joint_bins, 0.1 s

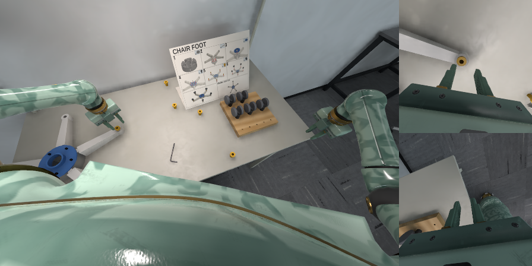R joints 31 39 -14 81 86 -125 114, 473 -427 92, 0 0 -100, -91 -42 0, 24. L joints 61 78 -88 99 97 -70 -78, 365 465 71, 0 0 -100, 85 -52 0, 42. Torso joints 380. Base. Camera 114 12 617, 45 9 -89, 19 -98 0

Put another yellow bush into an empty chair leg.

128 128 128 128 128 128 128 56 131 119 129 133 126 119 136 91 128 128 128 128
